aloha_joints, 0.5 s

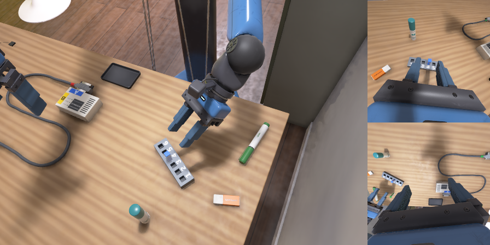R joints -12 38 77 0 -114 -172, 628 -99 280, 2 1 -100, 8 -100 0, 94. L joints 12 -4 94 43 -61 118, 534 180 118, 60 -48 -64, -62 -78 0, 40. Torso joints 818. Camera 776 332 636, -45 -26 -85, -32 94 -11
[0.218, -0.074, 1.646, 0.750, -1.067, 2.056, 0.43, -0.209, 0.669, 1.346, 0.002, -1.997, -3.010, 1.00, 0.818]

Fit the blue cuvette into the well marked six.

[0.172, -0.044, 1.458, 0.890, -0.897, 1.901, 0.43, -0.209, 0.669, 1.347, 0.002, -1.997, -3.010, 1.00, 0.818]
